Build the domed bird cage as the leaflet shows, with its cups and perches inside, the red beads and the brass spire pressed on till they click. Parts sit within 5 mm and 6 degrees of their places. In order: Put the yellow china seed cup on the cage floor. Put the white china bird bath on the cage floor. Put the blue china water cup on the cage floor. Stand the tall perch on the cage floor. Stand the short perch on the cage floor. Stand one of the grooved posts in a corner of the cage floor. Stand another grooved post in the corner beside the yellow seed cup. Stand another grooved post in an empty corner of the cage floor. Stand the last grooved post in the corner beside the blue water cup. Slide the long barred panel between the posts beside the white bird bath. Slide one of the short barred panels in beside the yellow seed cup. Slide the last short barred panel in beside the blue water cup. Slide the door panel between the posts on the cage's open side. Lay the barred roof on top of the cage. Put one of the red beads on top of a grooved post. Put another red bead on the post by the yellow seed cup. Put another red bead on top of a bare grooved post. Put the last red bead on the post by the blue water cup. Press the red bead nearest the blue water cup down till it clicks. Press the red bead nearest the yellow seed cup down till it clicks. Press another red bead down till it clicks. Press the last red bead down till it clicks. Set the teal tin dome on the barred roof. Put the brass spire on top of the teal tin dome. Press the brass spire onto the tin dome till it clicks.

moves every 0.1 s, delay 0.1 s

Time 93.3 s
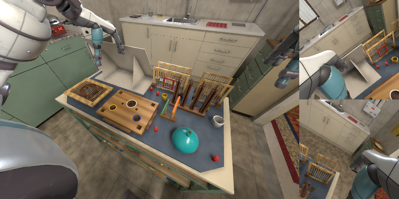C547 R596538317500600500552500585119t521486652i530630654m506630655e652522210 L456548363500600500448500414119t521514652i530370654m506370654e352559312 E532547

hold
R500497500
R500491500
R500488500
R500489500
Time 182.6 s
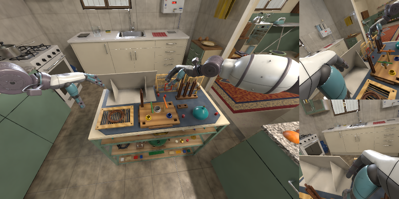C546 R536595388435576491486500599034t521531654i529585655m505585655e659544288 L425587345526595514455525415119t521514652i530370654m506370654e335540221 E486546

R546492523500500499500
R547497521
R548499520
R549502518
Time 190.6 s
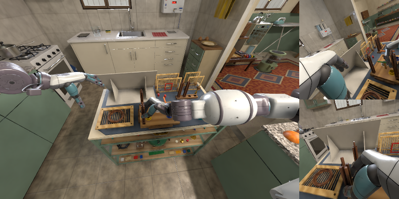C546 R492621340436576494492501600015t522540653i530574655m506576654e643566305 L425587345526595514455525415119t521514652i530370654m506370654e335540221 E486546

R500508500
hold
hold
hold
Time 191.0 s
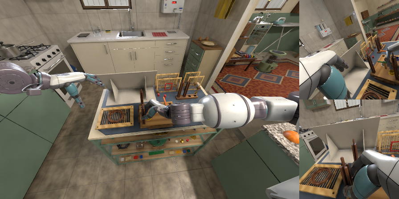C546 R492625340436576495493500600015t522540653i530574655m506576654e642568305 L425587345526595514455525415119t521514652i530370654m506370654e335540221 E486546

R500500500
R500501500
R500504499
R500507499501500501500
R500509500
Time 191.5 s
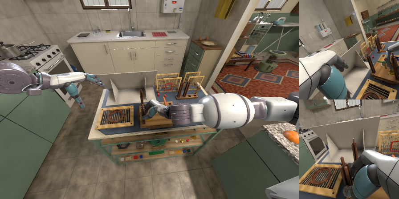C546 R492625340436576495493500600015t522540653i530574655m506576654e642568305 L425587345526595514455525415119t521514652i530370654m506370654e335540221 E486546

R501508500
R500505500
hold
R500500500
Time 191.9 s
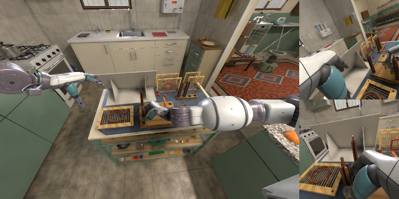C546 R492628340435576496493499600015t522540653i530574655m506576654e642570304 L425587345526595514455525415119t521514652i530370654m506370654e335540221 E486546

hold
Rt502512497i499490497m500496499
Rt501504499i500497499m500499500
Rt500499500i500501500m500501500
hold
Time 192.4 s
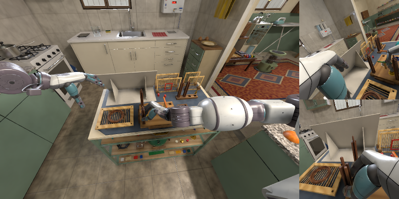C546 R492628340435576496493499600016t522539653i530575655m506576655e642570304 L425587345526595514455525415119t521514652i530370654m506370654e335540221 E486546

Ri500501500m500501500
Rt500499500m500501500
Rt500497500i500503500m500503500
Rt500493500i500508499m500507500
Ri500509499
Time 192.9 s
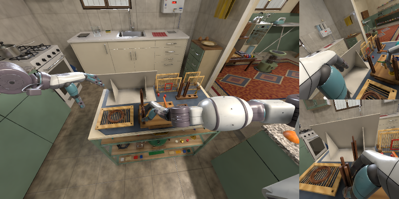C546 R492628340435576496493499600022t522536653i530578655m506579655e643570304 L425587345526595514455525415119t521514652i530370654m506370654e335540221 E486546

Rt500497500i500505500
hold
hold
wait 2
R505491501t500499500i499501500m500501500
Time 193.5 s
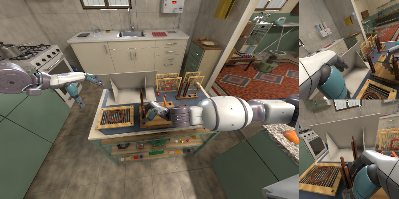C546 R492628340435576496493499600033t522531653i530585655m506584655e642570304 L425587345526595514455525415119t521514652i530370654m506370654e335540221 E486546

R511482501e512483494
R517476502e515475491
R521474504e519475485
R529474511
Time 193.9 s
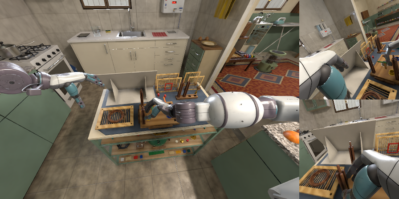C546 R497620341435576496493499600034t522531653i529585655m506585655e646564301 L425587345526595514455525415119t521514652i530370654m506370654e335540221 E486546

R536476518
R541480523
R542485526
R543489528
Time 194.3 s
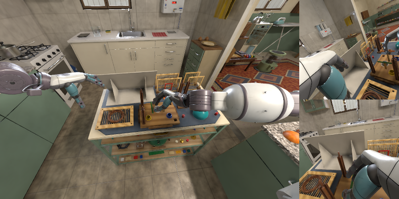C546 R513611349435576496492499600034t522531653i529586655m506585655e657554290 L425587345526595514455525415119t521514652i530370654m506370654e335540221 E486546

R542491529
R542490530500499500500
R542490529
R542489529500499500500
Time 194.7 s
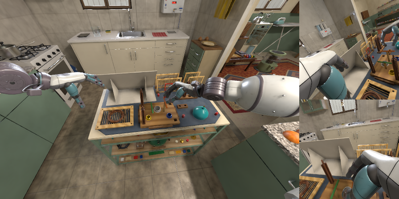C546 R531607361435576495491499600034t522531653i529586655m506585655e664546278 L425587345526595514455525415119t521514652i530370654m506370654e335540221 E486546

R542489529
R541487529500499499500
R541486529500499499500
R540486529
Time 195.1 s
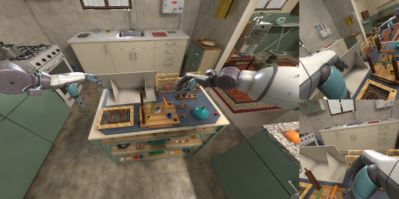C546 R549601374436577494490499599034t522531653i529586655m506585655e667543271 L425587345526595514455525415119t521514652i530370654m506370654e335540221 E486546

R540486529500499500500
R541489529
R541491530500499499500
R541497531
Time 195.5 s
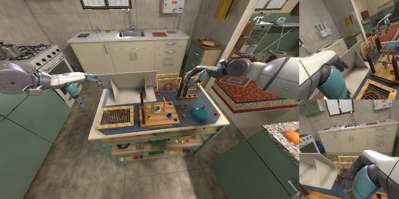C546 R567596386436577493488500599034t522531653i529586655m506585655e668542269 L425587345526595514455525415119t521514652i530370654m506370654e335540221 E486546

R540502533
R537510533e496501513
R532516531
R521527527
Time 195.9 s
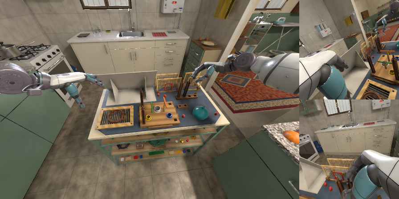C546 R583598400436577492488500599034t522531653i529586655m506585655e667542273 L425587345526596514455525415119t521514652i530370654m506370654e335540221 E486546

R507538519
R493543510
R486540504
R484531500
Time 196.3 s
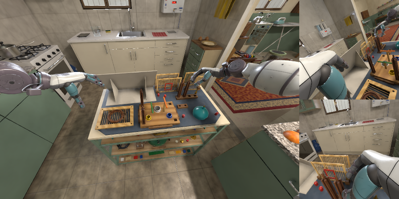C546 R585613407436577492488500599034t522531653i529586655m506585655e663546281 L425587345526596514455525415119t521514652i530370654m506370654e335540221 E486546

R488521498
R494510498
R498503499
hold
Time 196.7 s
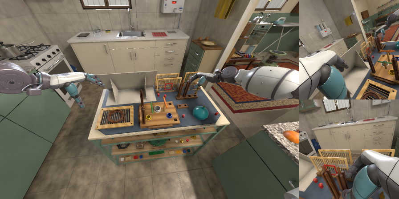C546 R581621407437577493488500599034t522531653i529586655m506585655e661549284 L425587345526595514455525415119t521514652i530370654m506370654e335540221 E486546

hold
R494509499500499500500
R489518498e496503507
R488521499e495504508
R490517500e496504506
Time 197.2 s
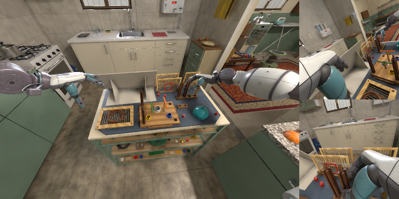C546 R578625406437577492487500599034t522531653i529586655m506585655e660550285 L425587345526596514455525415119t521514652i530370654m506370654e335540221 E486546

R494511499
hold
hold
hold
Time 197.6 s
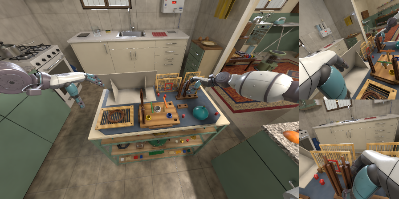C546 R576630406437577492487500599034t522531653i529586655m506585655e659551287 L425587345526595514455525415119t521514652i530370654m506370654e335540221 E486546

hold
Rt500504500i500494500m500496500
Rt500505500i500493500m500495500
Rt500505500i500493500m500495500
Rt500504500i500493500m500494500
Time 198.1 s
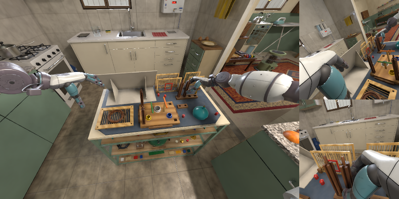C546 R576629406437577492487500599027t522534653i529581655m506582655e659551287 L425587345526595514455525415119t521514652i530370654m506370654e335540221 E486546

Rt500504500i500493500m500495500
Rt499504500i500492499m500494500
Rt499500500i500497499m500494500
Rt500502499i500496499m500499499
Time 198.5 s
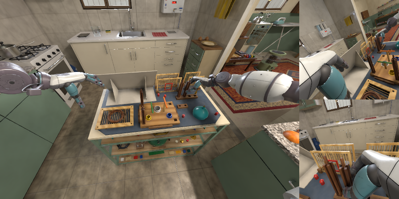C546 R576629406437577492487500599018t522537654i529574656m506576655e659551287 L425587345526595514455525415119t521514652i530370654m506370654e335540221 E486546

Rt501509498i500494498m500499499
Rt501516496i500491497m500498498
Rt502518495i500489496m500496498
hold
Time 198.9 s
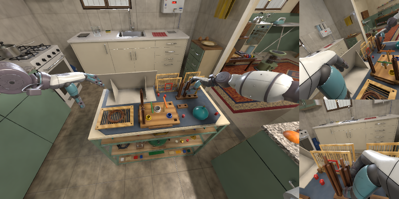C546 R576629406437577492487500599016t522537653i530573655m506575654e659551287 L425587345526595514455525415119t521514652i530370654m506370654e335540221 E486546

R500496500i500488496m500495498
R500488500
R500482500
R500482500
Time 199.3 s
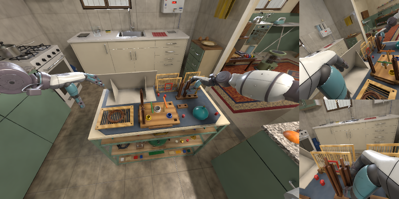C546 R576627406437577492487500599015t522538653i530573655m505575654e659550286 L425587345526595514455525415119t521514652i530370654m506370654e335540221 E486546

R500488500
R500494500
hold
hold
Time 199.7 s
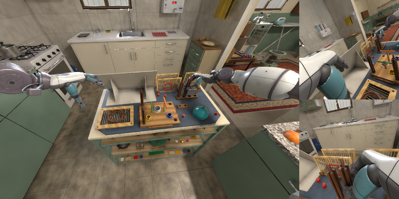C546 R576622406437577492487500599015t522538653i530573655m505575654e660549285 L425587345526595514455525415119t521514652i530370654m506370654e335540221 E486546

hold
R500490500
R500478499
R500465498
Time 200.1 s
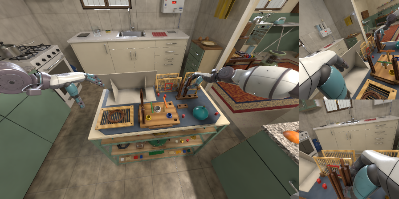C546 R576619406437577492487500599015t522538653i530573655m505575654e660548285 L425587345526595514455525415119t521514652i530370654m506370654e335540221 E486546

R499457496
R497451492
R496451488
R492456481499500501500
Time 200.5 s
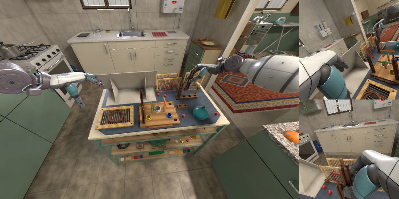C546 R575600403437577492487500599015t522538653i530573655m505575654e663544281 L425587345526595514455525415119t521514652i530370654m506370654e335540221 E486546

R486462476498501501500
R474473477
R463484482498501500500e500495502
R455500486498501500500e495496512
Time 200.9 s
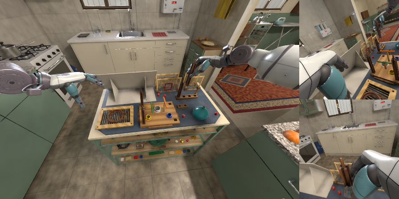C546 R567586394436577492489501599015t522538653i530573655m505575654e666541275 L425587345526595514455525415119t521514652i530370654m506370654e334540221 E486546

R455512488498501500500e493500515
R461526487
R469535486499501501500
R477542487
